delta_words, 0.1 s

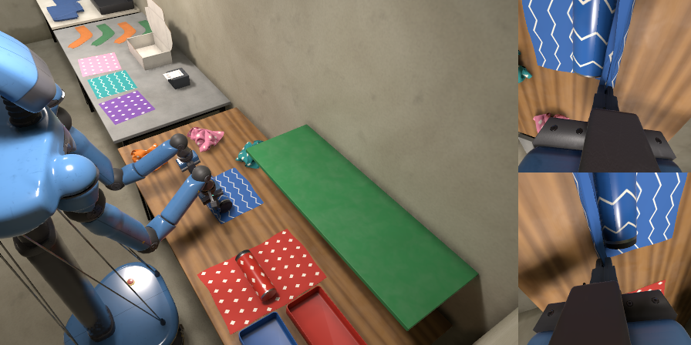R -165 1248 1011, 17 98 11, 83 -21 51, 4. L -282 1249 1201, 18 98 11, -83 20 -51, 3. Base. Camera 1348, 1 72 70, 100 -2 0

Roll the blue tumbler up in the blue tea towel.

R right 19 up 2 away 11 tipleft 1 close 1 L right 19 up 1 away 12 tipleft 1 close 3 B500500500
